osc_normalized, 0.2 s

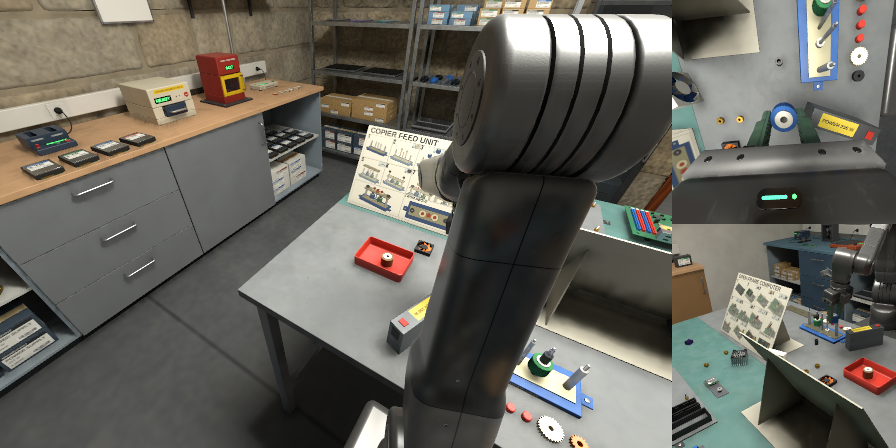R 463 46 157, 0 -21 -98, -100 0 0, 35. Base. Camera -95 48 625, 67 42 -61, 53 -85 0

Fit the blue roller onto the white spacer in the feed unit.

[0.003, 0.004, -0.001, -0.003, 0.003, 0.000, 0.55, -0.089, -0.118, 0.000]
